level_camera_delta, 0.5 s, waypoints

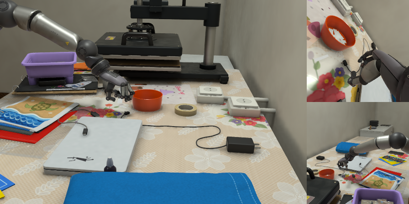R -103 383 1006, 7 99 -8, 96 -9 -27, 21, tips 14 15 90, 14 61 91, 5 37 62, -8 34 56. Camera 430, 1 35 94, 100 -2 0

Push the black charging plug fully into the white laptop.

R504507501501509502494t501505500i500496500m500500501r500500500
